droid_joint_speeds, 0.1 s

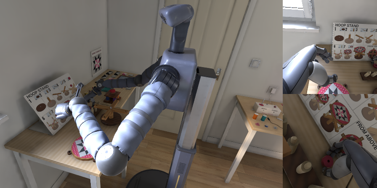R joints 40 15 -32 48 46 -46 -25, 672 -180 872, 0 0 -100, 86 51 0, 39, tips 15 20 124, 24 75 126, 6 74 126, -10 40 66, -22 39 59. L joints 29 63 -40 118 46 -45 79, 539 212 1111, 17 -62 -77, -97 -26 0, 42, tips 15 -18 124, 24 -75 125, 6 -75 125, -10 -40 66, -21 -39 59. Torso joints 870. Base. Camera 23 831 1650, 19 -86 -48, -96 -26 8

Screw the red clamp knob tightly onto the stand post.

[0.00, 0.00, 0.00, 0.00, 0.00, 0.00, 0.00, 0.68, 0.000, 0.000, 0.000, 0.000, -0.014, 0.000, 0.000, -0.017, 0.000, 0.000, 0.000, 0.000, 0.000, 0.000, 0.000, 0.00, 0.00, 0.00, 0.00, 0.00, 0.00, 0.00, 0.56, 0.000, 0.000, 0.000, 0.000, 0.000, 0.000, 0.000, 0.000, 0.000, 0.000, 0.000, 0.000, 0.000, 0.000, 0.000, 0.000, 0.000, 0.000, 0.00]
